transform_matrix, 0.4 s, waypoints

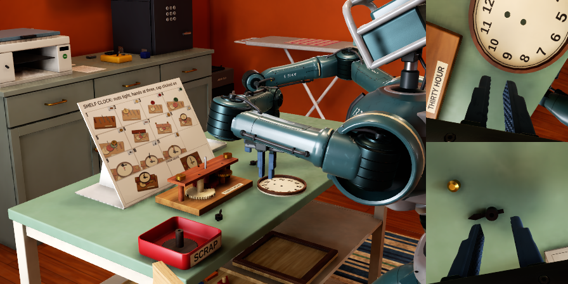R 517 -278 63, 0 0 -100, 18 98 0, 33. L 385 -73 65, 0 0 -100, -100 0 0, 17. Base. Camera -140 1253 604, 44 -85 -30, -89 -46 0
right matrix: -0.985 0.175 0.002 0.517 0.175 0.985 -0.001 -0.278 -0.002 0.000 -1.000 0.063; gripper: 0.033
left matrix: 0.000 -1.000 -0.003 0.385 -1.000 0.000 0.002 -0.073 -0.002 0.003 -1.000 0.065; gripper: 0.017
base: 0.000 0.000 0.000

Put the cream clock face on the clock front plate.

right matrix: -0.947 -0.322 -0.001 0.516 -0.322 0.947 0.002 -0.285 0.000 0.002 -1.000 0.045
left matrix: 0.441 -0.897 -0.004 0.377 -0.897 -0.441 0.003 -0.081 -0.005 0.002 -1.000 0.047
